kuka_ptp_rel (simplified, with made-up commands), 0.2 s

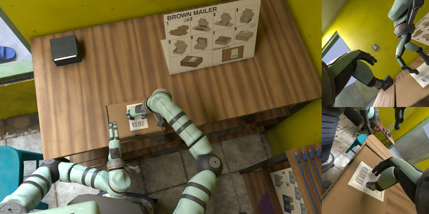R joints 68 37 -56 78 123 -82 -32, 513 -51 95, 0 0 -100, -15 99 0, 29, tips 12 18 105, 18 60 105, 3 60 106. L joints 42 10 -72 114 -5 -146 128, 423 14 171, 80 26 -55, -51 -19 -84, 61, tips 12 -3 104, 18 -76 106, 4 -76 106. Torso joints 261. Base. Camera 180 -183 1296, 31 3 -95, 15 -99 2

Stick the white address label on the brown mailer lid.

R: PTP_REL {A1 -1.76, A2 3.43, A3 -0.03, A4 7.32, A5 -1.25, A6 1.45, A7 3.16}
L: PTP_REL {A1 -0.04, A2 0.09, A3 0.01, A4 0.09, A5 0.00, A6 0.01, A7 0.02}
L: GRIP(61.1)
